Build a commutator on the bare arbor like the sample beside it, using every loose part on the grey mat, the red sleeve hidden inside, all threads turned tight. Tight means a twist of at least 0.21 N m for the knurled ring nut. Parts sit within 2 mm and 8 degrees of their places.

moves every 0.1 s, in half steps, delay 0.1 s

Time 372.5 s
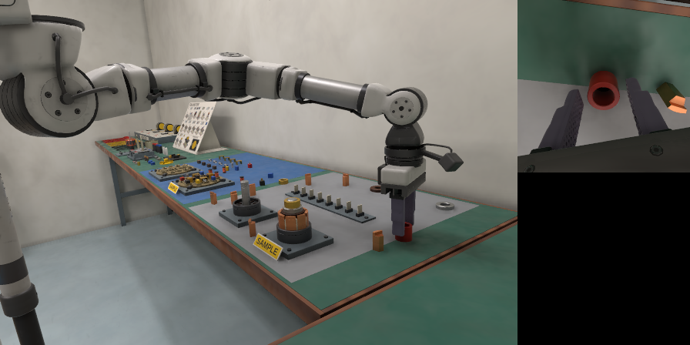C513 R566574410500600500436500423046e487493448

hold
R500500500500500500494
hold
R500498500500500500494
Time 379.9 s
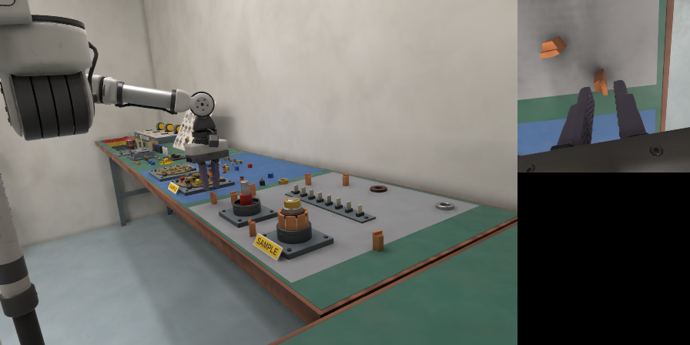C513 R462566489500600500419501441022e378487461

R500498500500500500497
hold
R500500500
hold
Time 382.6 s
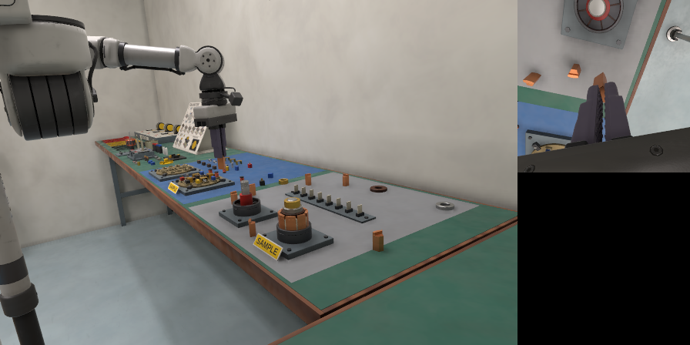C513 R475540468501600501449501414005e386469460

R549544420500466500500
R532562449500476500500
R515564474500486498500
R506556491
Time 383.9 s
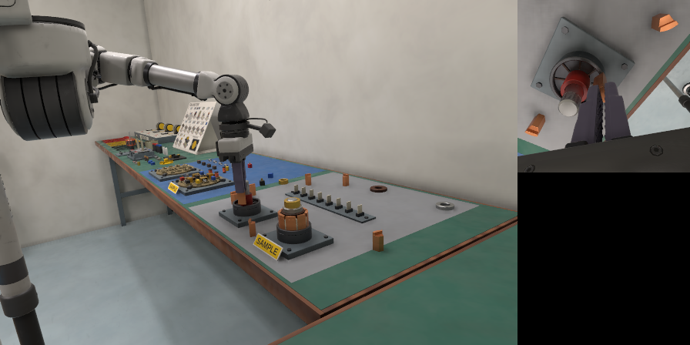C513 R486558450501600501474501403005e400478468

R500504510
R501504506
R501506504
R502508500
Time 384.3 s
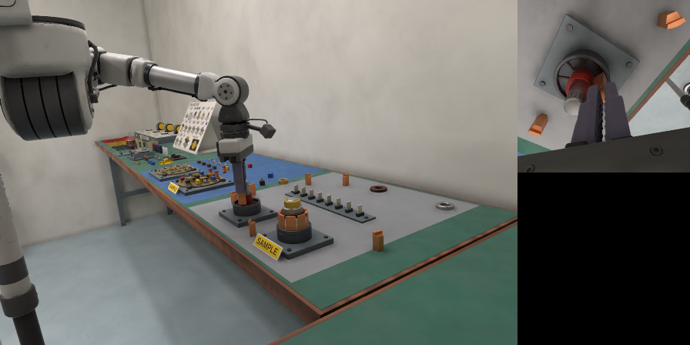C513 R486559452501600501475501403005e400478468

R500506498
R498506498
R500506498
R500506498
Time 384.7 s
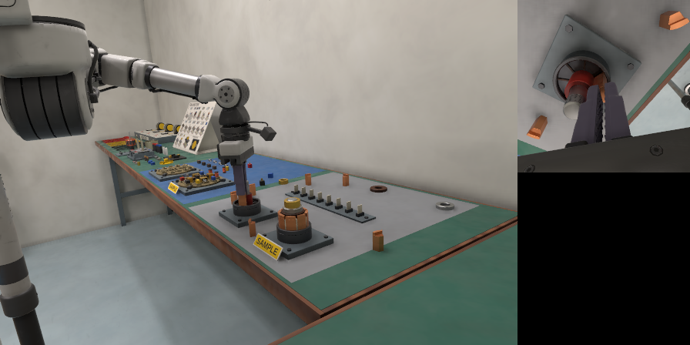C513 R486561452501600501474501403005e400479468

R502504500
R502504500
hold
R500502500
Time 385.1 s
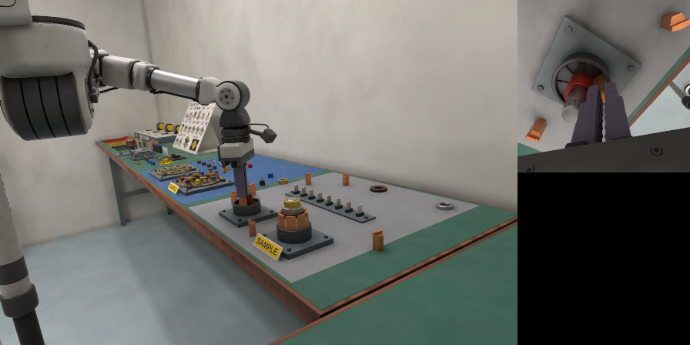C513 R486562452501600501474501403005e401480468

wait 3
R500500502500500500510
R500500502500500500504
R500498502
R500484502
R501466504
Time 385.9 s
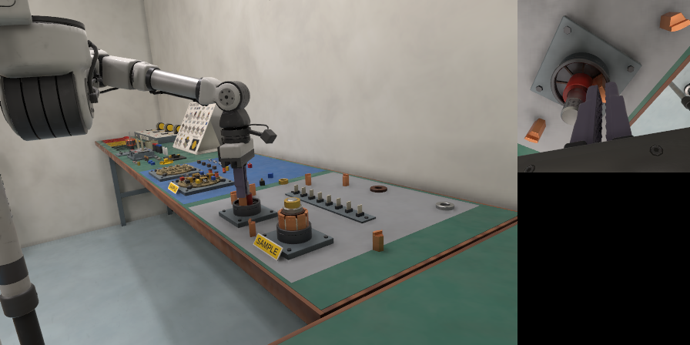C513 R486562451501600501474501403008e401480468

R500452500
R500448502500498500512
R502454525500494500500
R504466554498486500500
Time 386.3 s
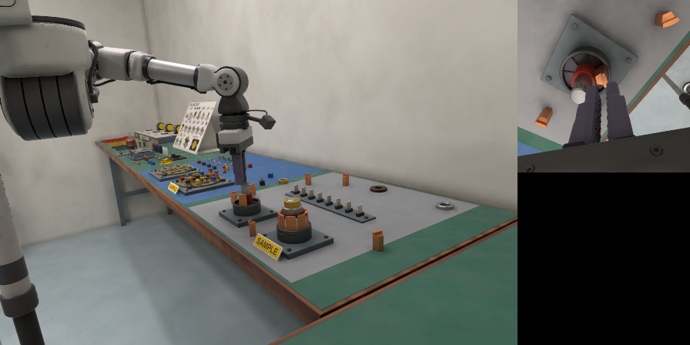C513 R486553452501600501475501403008e399475467

R506488587498472500500
R508506609500458500500
R509520618500448500500
R509530616500442500500
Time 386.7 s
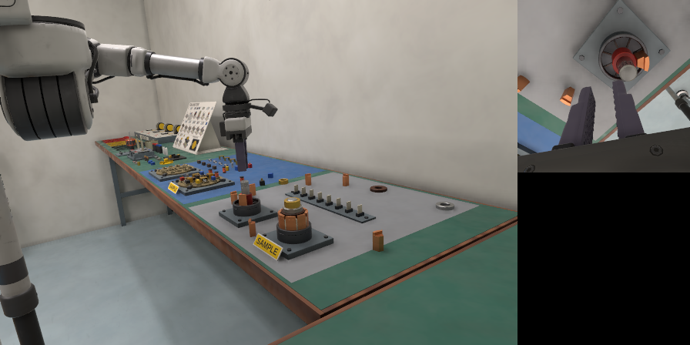C513 R488549469501600500494500400020e399475466

R508538613502444500500
R507546607502448500500
R506552587500460500500
R505552564502474500500
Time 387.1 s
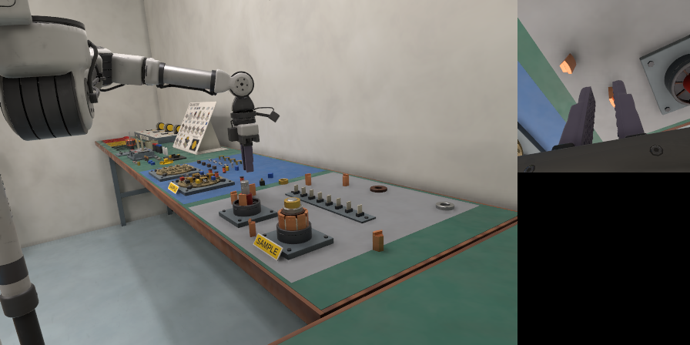C513 R489557493500600500534500406020e404480469

R504542535502486500500
R503528515
R501514504
hold
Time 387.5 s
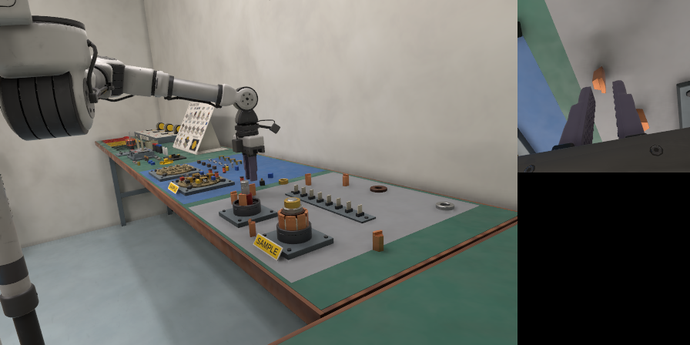C513 R490566502500600500546500411020e408486471

hold
R500506500
R502512500
R502518500
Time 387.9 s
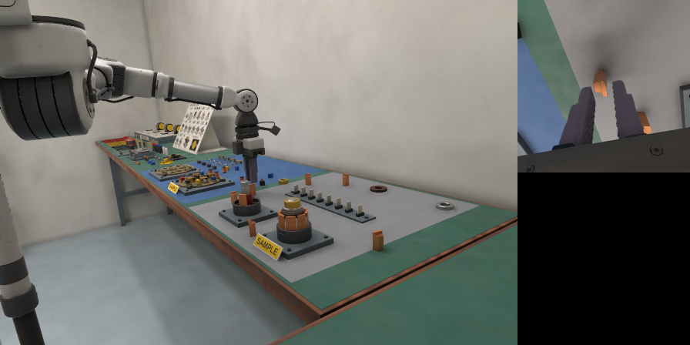C513 R490567502500600500546500411020e408486471

R502516500500498500480
R500510500
R500504500
hold
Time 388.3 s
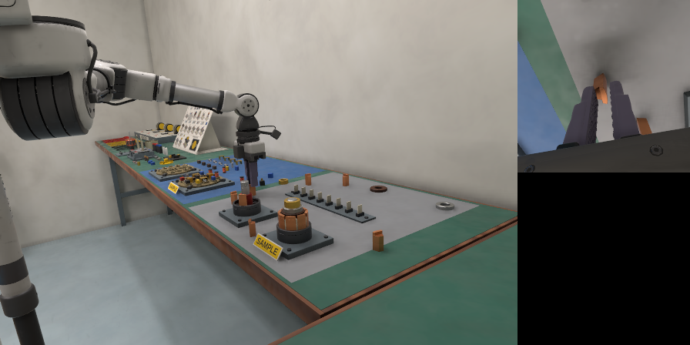C513 R490570502500600500546500411007e409488471

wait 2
R500498500
R500492500
R500482500
R501458494
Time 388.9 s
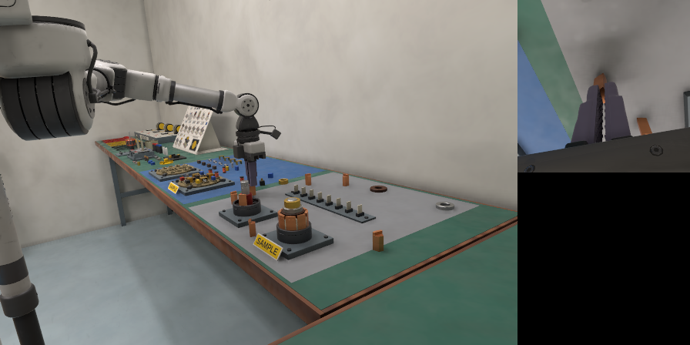C513 R490569502500600500546500411005e408487471

R501434486
R500408465
R503396442500498500500
R505398418
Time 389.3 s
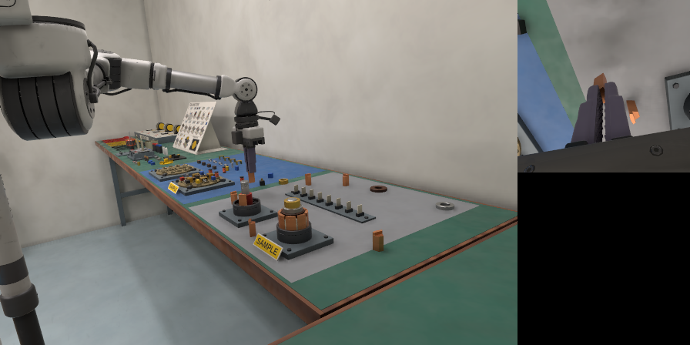C513 R490556499500600500547500411005e406480470

R504412403500498500500e481454482
R504430389498496502500e481484490
R506450381498496502500e489490494
R506488377e501490496
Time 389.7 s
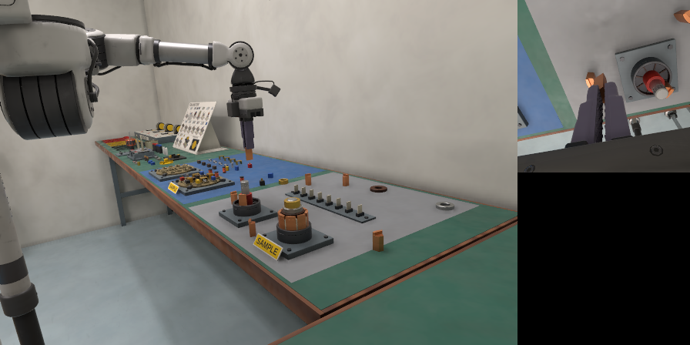C513 R491537479501600501548501412005e402470466

R506528381500498500500
R505568407
R503592442498498500500
R501588472
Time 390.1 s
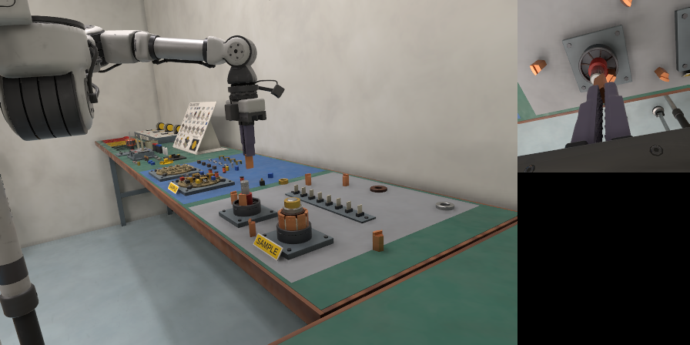C513 R492541455500600501549501413005e404469466

R500568488
R499546496
R500532498
R500516500
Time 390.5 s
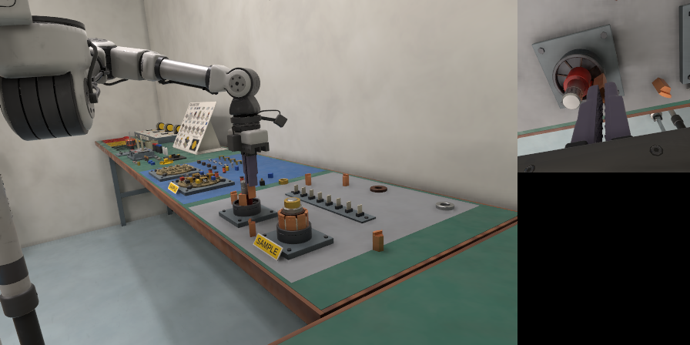C513 R493556451500600500550500413005e407476469

hold
hold
R497500506
R494502509
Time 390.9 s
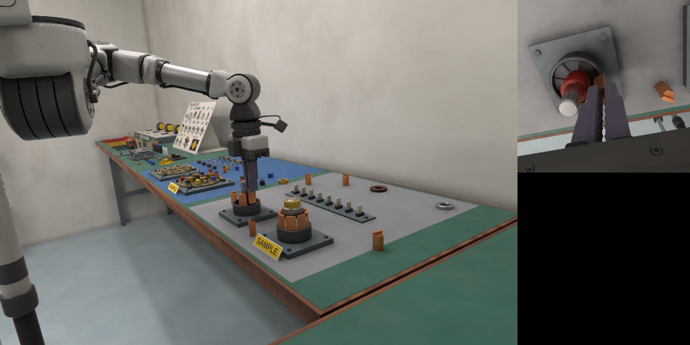C513 R492558451500600500550500413005e407477469

R494504509
R497504506
R500504502
R500506500
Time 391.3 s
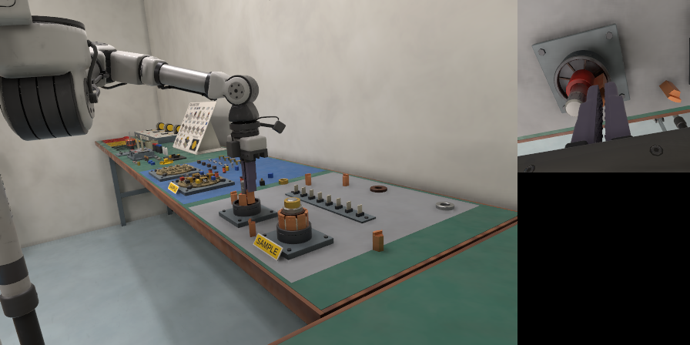C513 R492559453500600500550500413005e406477469

R500508500
R500506498
R500506498
R500506500
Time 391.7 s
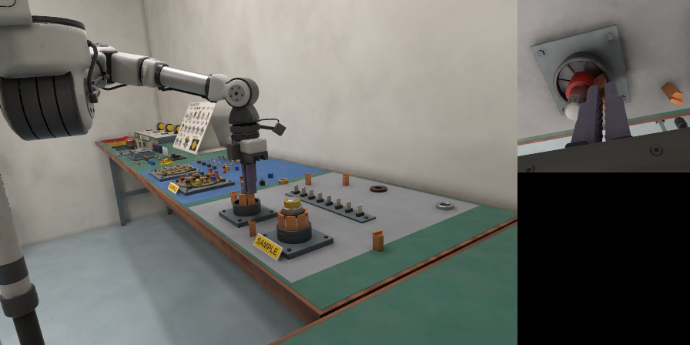C513 R492561453501600500550500413005e406478469

R502506500
hold
R502502500
hold
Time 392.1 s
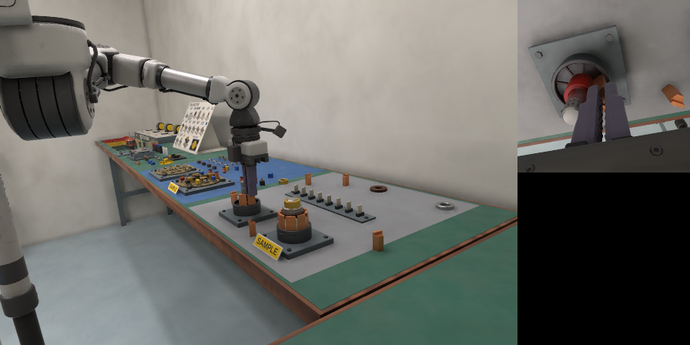C513 R492562453500600500550500413005e407479469

R500502500
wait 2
R500500500
R500500502500500500510
R500500502500500500504
R500496502
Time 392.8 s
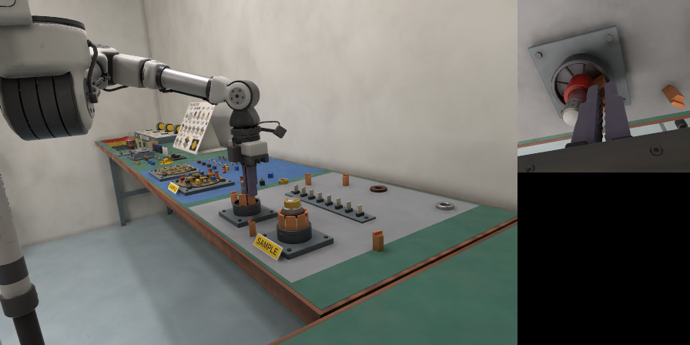C513 R492562453500600500550500413005e407479469

R497484506
R497466508
R498450502
R504446503500500500512
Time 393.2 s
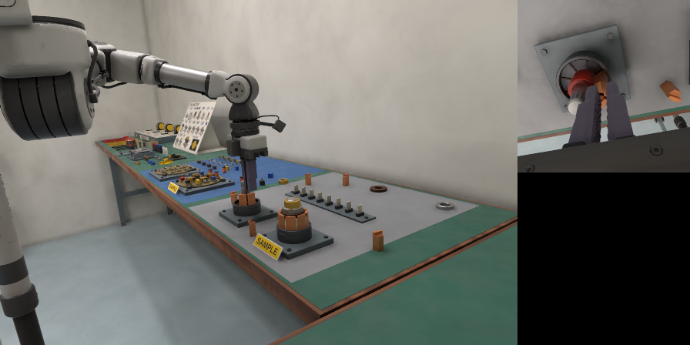C513 R492556453501600500550500413008e405476468

R514450523500498500500
R530458548500494500500
R547472576500492500500
R560488594500488500500
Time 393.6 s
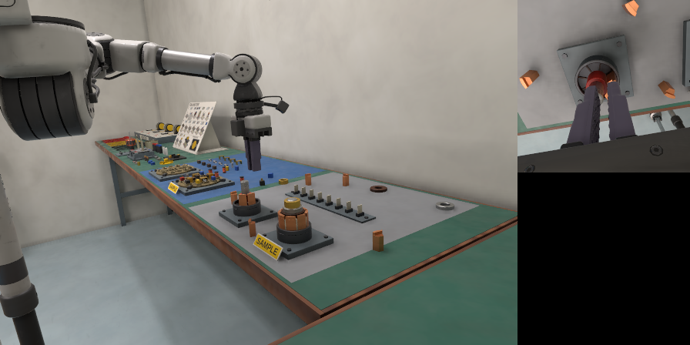C513 R496547460501600501552500415017e407473468

R565500601500484500500
R566508604500482500500
R566516606502482500500
R566522606502482500500
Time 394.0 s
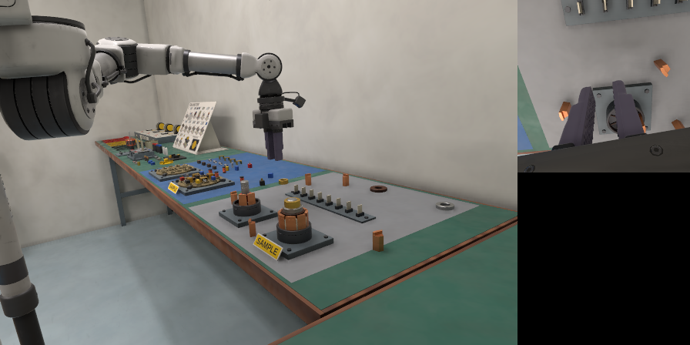C513 R510547481500600499562499421020e419476470

R566526604502480498500
R565530601502480498500
R563538599502482500500
R562546595502486500500
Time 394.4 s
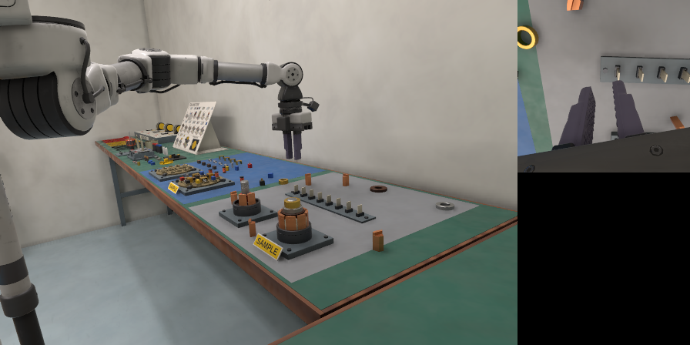C513 R523553503500600499572500431020e437483471

R551552578502490498500
R538552560502492498500
R520542536
R509532516
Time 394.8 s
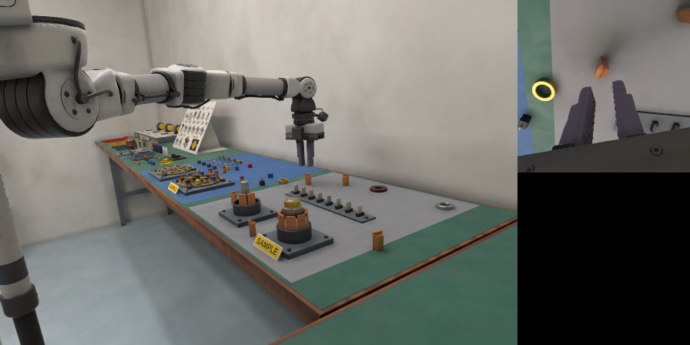C513 R533563518500600499577499437020e458495466

hold
hold
R500500500
hold
R500502500500502500500
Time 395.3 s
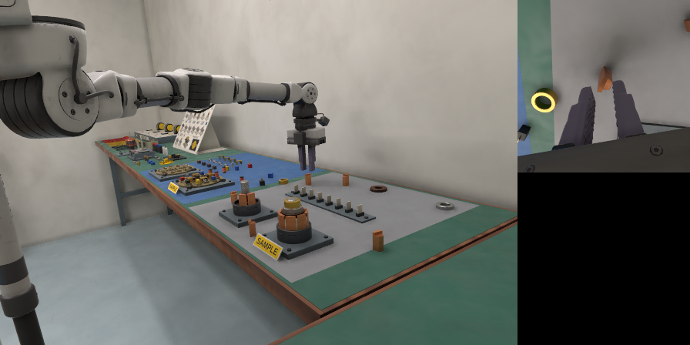C513 R533566519500600500577500437020e461497465

R500500500500512500500
R502498500500524500500
R502496502500544500500
R501498504500562500500
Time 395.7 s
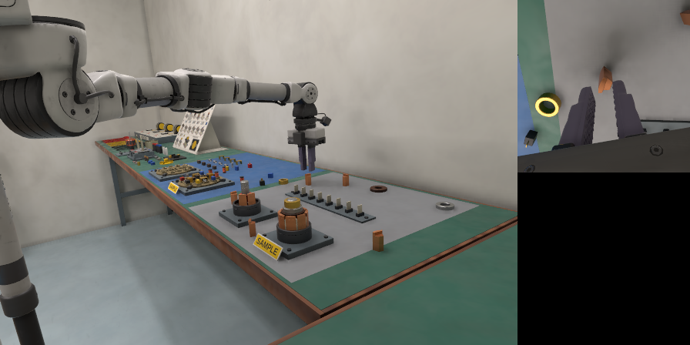C513 R533566519500600500569500427020e462497465

R499502504500564500500
R500504502500556500500
R500504502500540500500
R500502500500526500500
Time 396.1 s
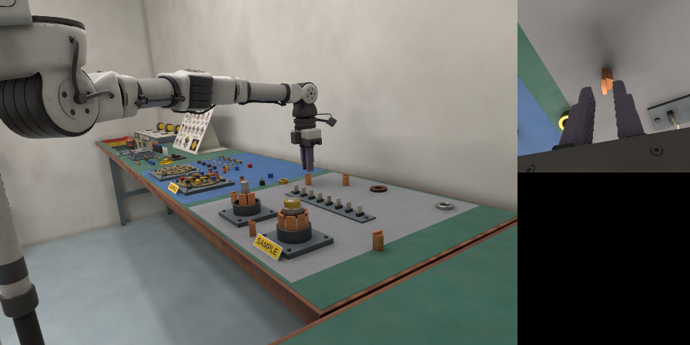C513 R533566520500600500532500405020e462498465

R500502500
R500500500500504500500
R500500500
hold
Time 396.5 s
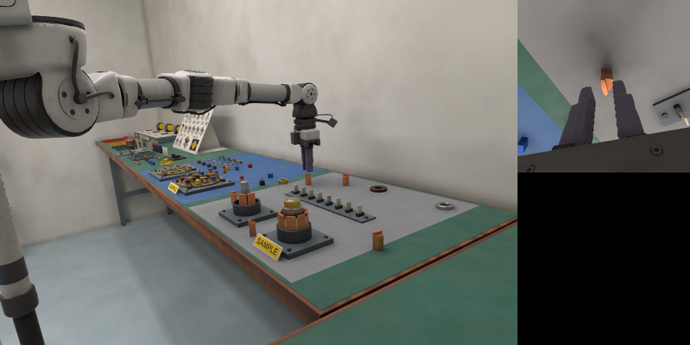C513 R533566520500600500523500403020e462498465

R500502500
R500508500
R500514500
R500516500
R500514500500502500480
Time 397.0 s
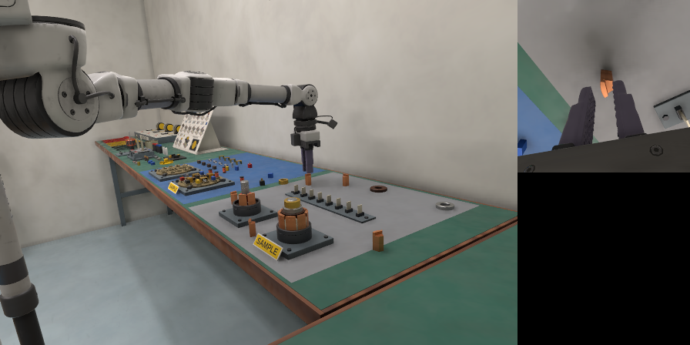C513 R533568520500600500523500403020e462499465

R500510500
hold
hold
hold
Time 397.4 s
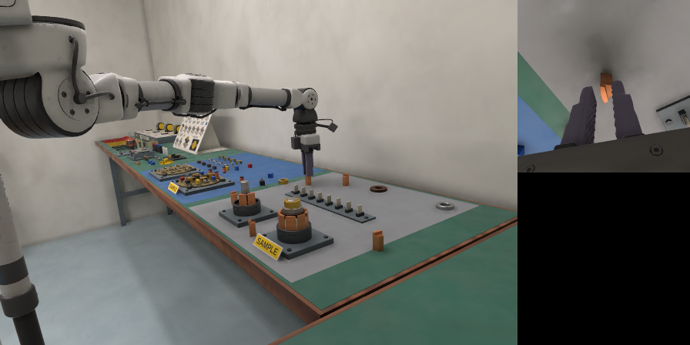C513 R533570520500600500523500403010e463500465

hold
R500498500
R500492500
R500480500500498500500
R495458495500494500500
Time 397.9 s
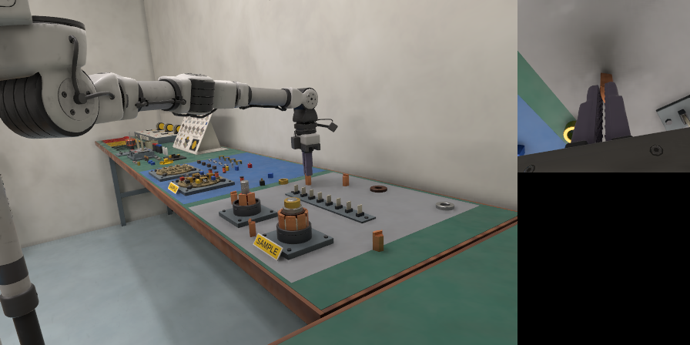C513 R533570520500600500523500403005e463500465

R487436483500488500500
R468418462500472500500
R450410440500454500500
R435416423498438500500
